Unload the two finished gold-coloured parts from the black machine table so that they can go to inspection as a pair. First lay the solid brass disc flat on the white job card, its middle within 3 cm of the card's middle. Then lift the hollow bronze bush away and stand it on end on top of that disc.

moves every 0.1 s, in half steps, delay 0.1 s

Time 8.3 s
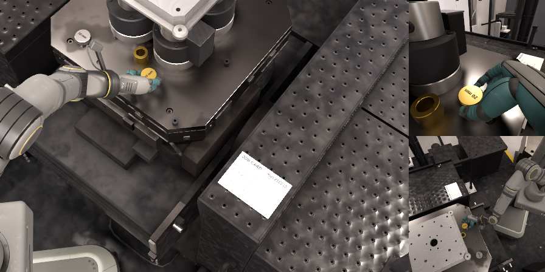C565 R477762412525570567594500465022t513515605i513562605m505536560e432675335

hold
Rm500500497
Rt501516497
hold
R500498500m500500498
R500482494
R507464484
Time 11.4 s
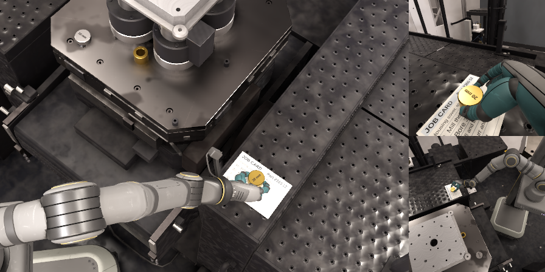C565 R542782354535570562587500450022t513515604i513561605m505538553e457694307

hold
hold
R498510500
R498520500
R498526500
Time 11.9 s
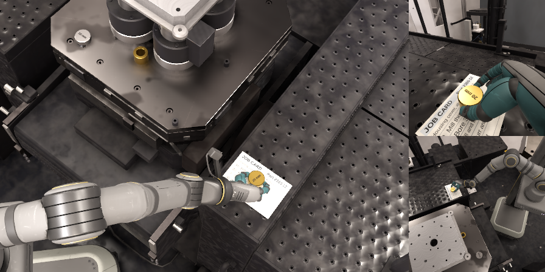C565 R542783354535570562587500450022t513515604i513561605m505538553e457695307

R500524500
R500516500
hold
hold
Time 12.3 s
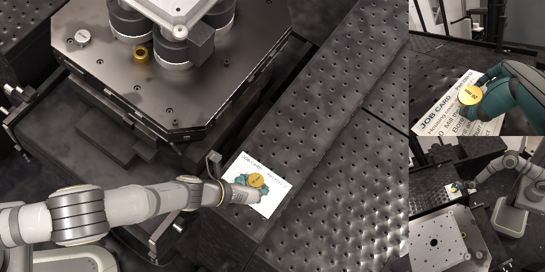C565 R542785354536570562587500450022t513514605i513561605m505538553e458697307

hold
Rt501509499i501492499
Rt499500500i499500500
R500502502t500499500i500501500
R500498502t500498500i500501500
R496486498t500498500i501502500
R490470496t500497500i500502500
R480446495t500493500i500509500m500499503
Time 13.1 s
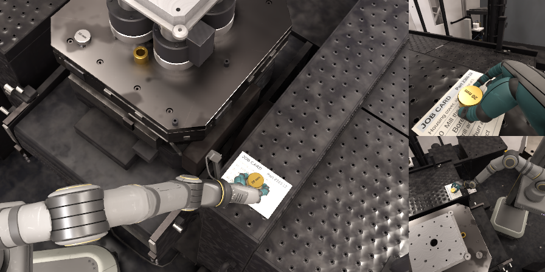C565 R542784354535570562587500450027t513512605i513564605m505538553e458697307

R468424500t499491500i499511500m500499506e471428489
R451408514m500499507
R435400527
R418404546500502500500t500499500m500500504
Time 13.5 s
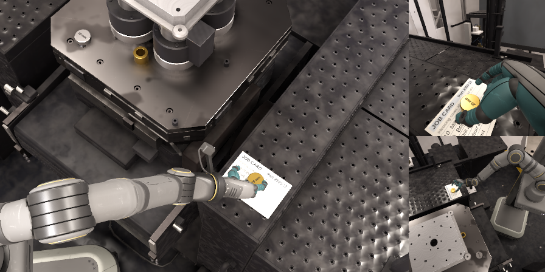C565 R537772354536570562587500450040t513504605i513575605m505536559e454687305

R407412562
R400424573500504500500
R396436581500504500500
R394446587500504500500
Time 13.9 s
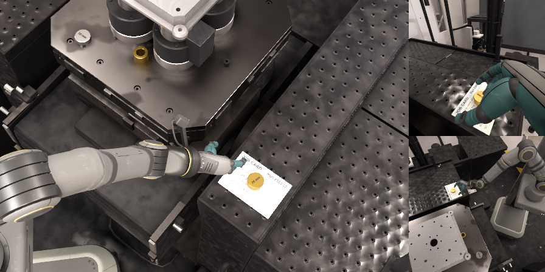C565 R522758363537569562586500449040t513503605i513575605m505536562e443672310

R393454593500506500500
R393462597e452472538
R393470599500506502500e460482536
R393476601500506502500e470492537
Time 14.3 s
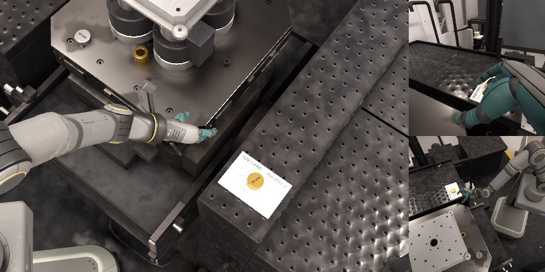C565 R503750380539569561584500446040t513503605i513575605m505536562e432664318

R393482601500506500500
R395486603
R395492603500504500500
R397496605502504500500
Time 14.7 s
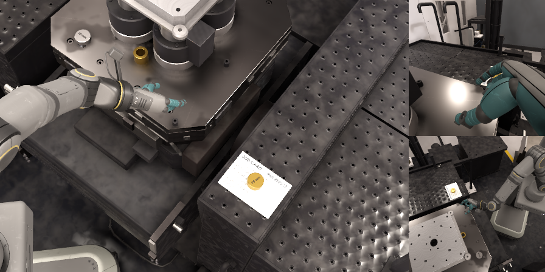C565 R488747393541569560583500444040t513503605i513575605m505536562e429664323

R399502605502504500500
R407508600500504500500
R418514588
R437516569500502500500
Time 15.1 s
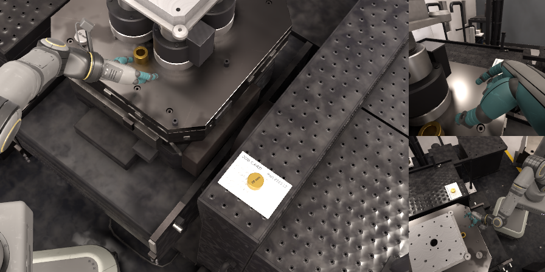C565 R473747410542569559581500442040t513503605i513575605m505536562e427668333

R453516552
R472510531
hold
hold
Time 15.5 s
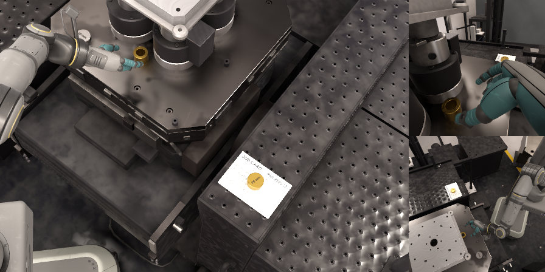C565 R465749418542569559581500441040t513503605i513575605m505536562e425673340

hold
hold
R511520513t500504500i500495500
R521538525e519538523
R530556538
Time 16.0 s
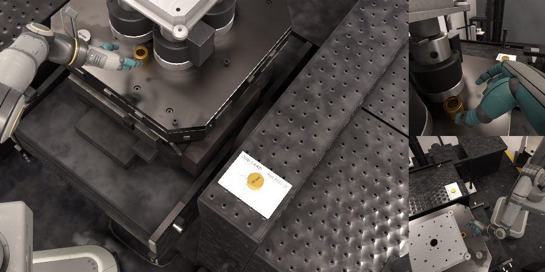C565 R466750419542569559581500442038t513505605i513573605m505536562e425674341

R532562542t500499500i500499500
R528556537t500504500i500495500
R523544529t500500499i500499500
R513528519t500502500i500497500
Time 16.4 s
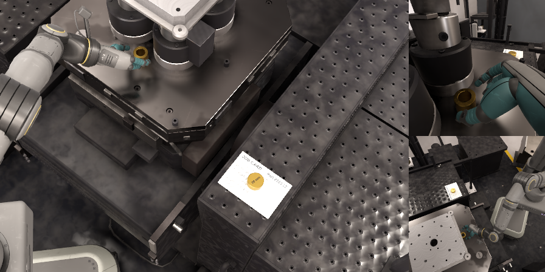C565 R471759425543569559581500441032t513508605i513568605m505536562e429685348

Ri500502500
hold
hold
hold
Rt500502500i500497500
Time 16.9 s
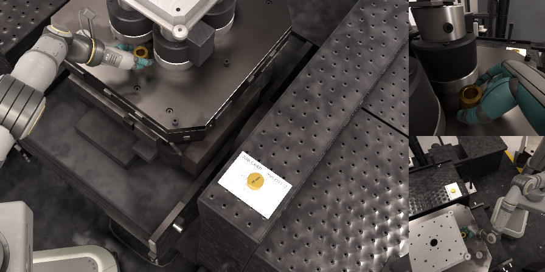C565 R471761427542569559581500442033t513508605i513570605m505536562e429687349

Rt500504500i500495500
Rt500504500
Rt500504500i500495500
Rt500504500i500495500
Rt500504500i500495500
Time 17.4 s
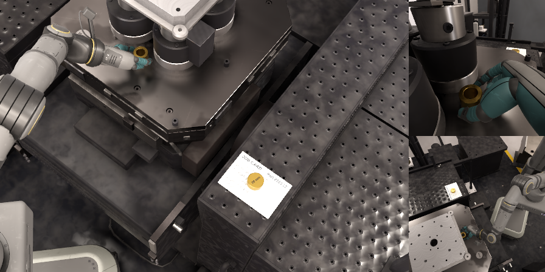C565 R471761427542569559581500442027t513512605i513565605m505536562e429687349

Rt500504500i500494500
Rt500505500i500494500
Rt500501500i500498500
Rt500507498i501493498m500500499
Rt501513497i502487496m500500497
Rt501517496i502483495
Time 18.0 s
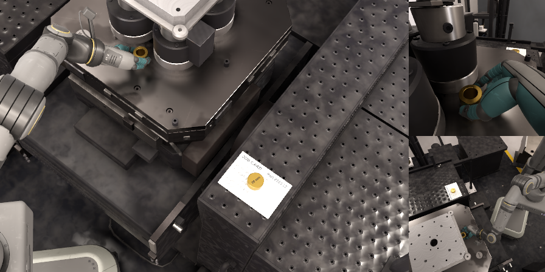C565 R471761427542569559581500442020t513515605i513560605m505536561e429687349

Ri502485496m500500497
Rt501517496i502484496m500500497
Rt501511498i502489498
Rt501507499i501493499m500500497
hold
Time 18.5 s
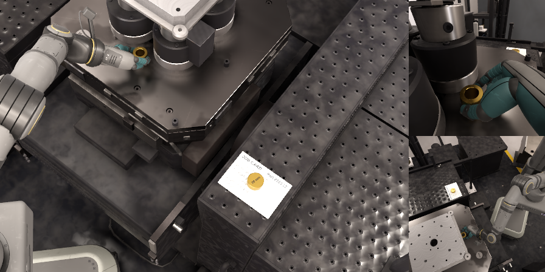C565 R471761427542569559581500442019t513517604i513559605m506536557e429687349

Rm500500498
Rm500501498
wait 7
Rt501508499i501491498
Rm500500499
hold
Rt501509499
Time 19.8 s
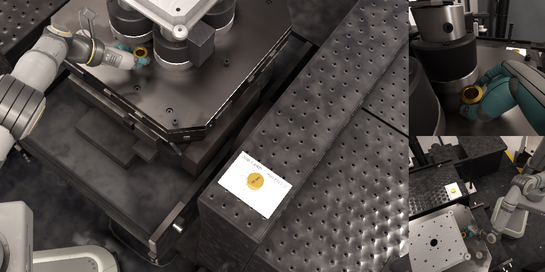C565 R471761427542569559581500442020t513516604i513559605m506537554e429687349

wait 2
R496486490
R497468476
R508448450
R526438427
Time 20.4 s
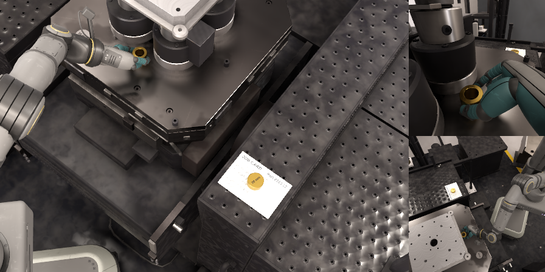C565 R471759425542569559581500442020t513516605i513559605m506537553e429685347

R549444408t502511498i501490498
R567454399t502513497i501488497
R581470396t502515497i502486497
R591480394t502516497i502484496e510458428
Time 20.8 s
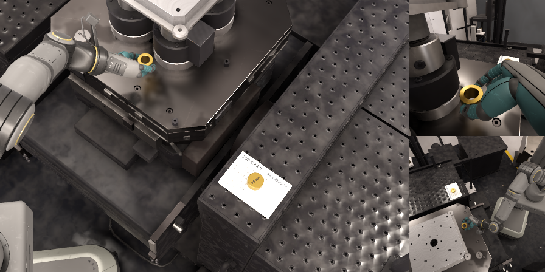C565 R477750413542568559581500442019t513516604i513559605m506537553e429673337

R597492397t501518496i502482495e513470435
R599498399i502481494e517478441
R601506401t502519495
R603512403
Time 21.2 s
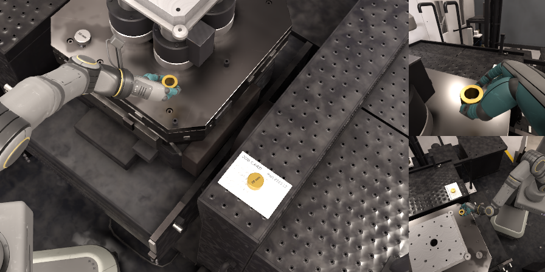C565 R494748395542569559581500442019t513517604i512559605m506537553e432667324

R605518405
R605524407
R605530407
R603536409
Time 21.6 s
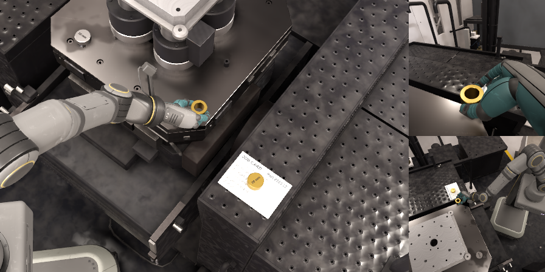C565 R511750380542569559581500442018t514517604i512559605m506537553e436668319

R602542411
R600548415t500518496e554546465
R598560417
R592568422
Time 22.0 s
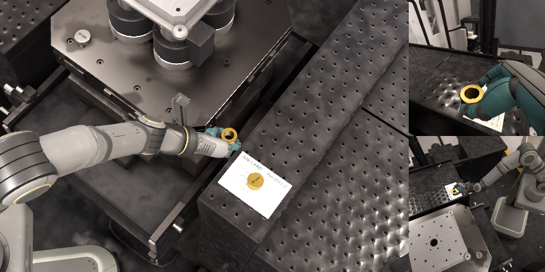C565 R526756368542569559581500442018t514517604i512559605m506537553e442672315

R577578436
R560578451
R540572468
R523558483
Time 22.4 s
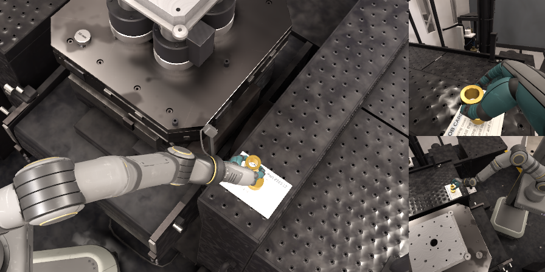C565 R539767357542569559581500442019t512517604i512559605m506537553e451683311

R508536494
R502518498
hold
hold
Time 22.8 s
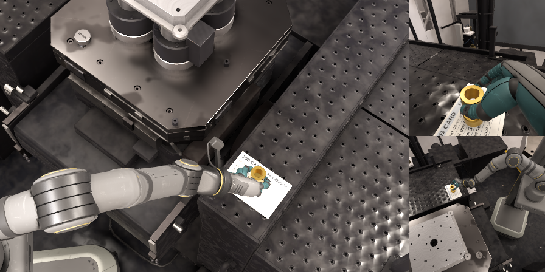C565 R542774355542569559581500442019t512517604i512559605m506537553e455689310

R500502500
hold
R500508500
R500518500
R500528500
R500532502
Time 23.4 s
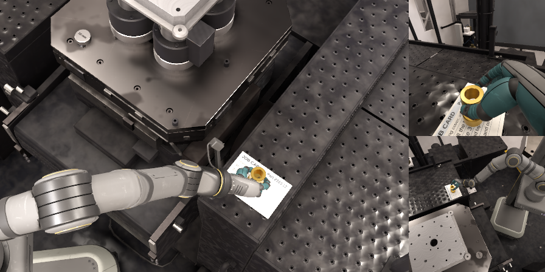C565 R542775355542569559581500442019t512517604i512559605m506537553e455690310

R500526502
hold
hold
R498506500
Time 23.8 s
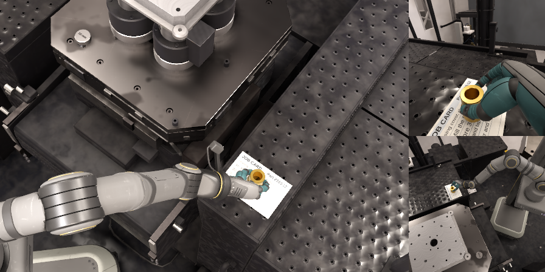C565 R543779355542569559581500442019t513517604i512558605m506537553e456692310

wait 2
Rt501514497i503486497
R500504500t500505499i501495499
R500502500t500499500i500501500
R498498500i499501500
R494490494t499498500i499502500
R489478485t500498500i500502500
